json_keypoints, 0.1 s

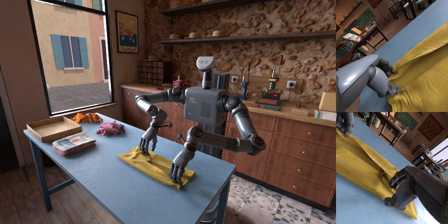R 539 -98 34, 4 0 -100, 100 -1 4, 36, tips 17 20 124, 26 73 124, 6 73 124, -15 72 121. L 617 164 26, 3 0 -100, -100 1 -3, 36, tips 17 -21 124, 26 -73 125, 6 -73 124, -15 -73 121. Base. Camera 1197 547 562, -75 -59 -30, -62 78 2
{"right": {"points": [534.8, -98.0, 153.6, 511.6, -97.3, 32.6, 567.2, -98.0, 34.7], "thumb": [17.0, 20.5, 123.5], "index": [25.9, 72.8, 124.4], "middle": [5.6, 72.6, 124.1], "ring": [-14.9, 72.5, 121.4]}, "left": {"points": [612.6, 164.9, 146.1, 588.9, 164.6, 25.3, 644.5, 164.1, 27.2], "thumb": [16.6, -20.9, 123.8], "index": [25.9, -72.9, 124.9], "middle": [5.6, -73.2, 124.4], "ring": [-14.9, -73.2, 120.6]}, "base": [0.0, 0.0, 0.000]}

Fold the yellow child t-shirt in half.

{"right": {"points": [509.1, -94.5, 153.8, 482.6, -93.8, 33.5, 538.4, -94.2, 34.1], "thumb": [17.1, 20.6, 123.6], "index": [26.2, 72.7, 124.4], "middle": [5.6, 72.5, 124.9], "ring": [-14.7, 72.0, 121.2]}, "left": {"points": [587.8, 165.9, 147.7, 560.9, 165.8, 27.5, 616.4, 165.1, 27.9], "thumb": [16.5, -20.4, 123.8], "index": [26.3, -72.7, 124.9], "middle": [5.6, -72.2, 124.4], "ring": [-14.5, -73.2, 120.6]}}
